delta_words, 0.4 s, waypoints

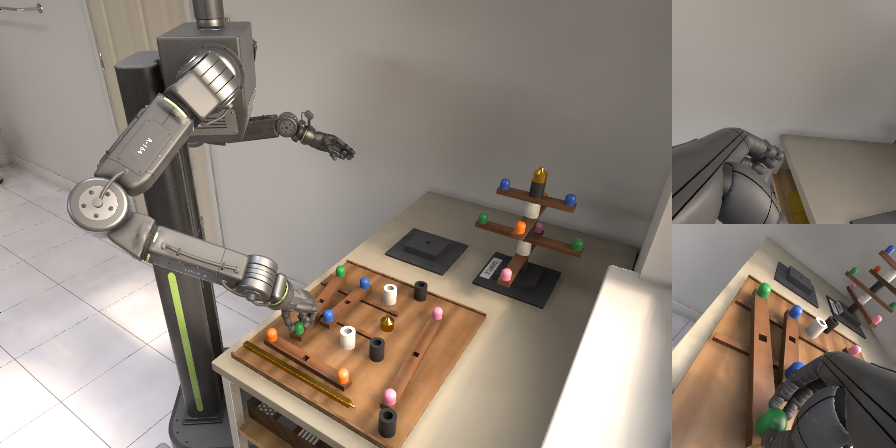R -85 690 788, -5 100 5, 83 1 56, 16, tips 12 24 105, 21 52 106, 5 52 105, -9 36 47, -18 35 43. L 21 542 1415, 65 51 -57, -58 -15 -80, 81, tips 13 10 103, 18 -89 104, 3 -90 105, -11 -90 102, -24 -88 86. Base. Camera 742, 0 49 87, 100 1 0

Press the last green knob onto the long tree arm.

R left 1 down 8 near 2 tipaway 4 tipright 1 close 15t503515495i498491497m500494498r500500500l500500500 L right 0
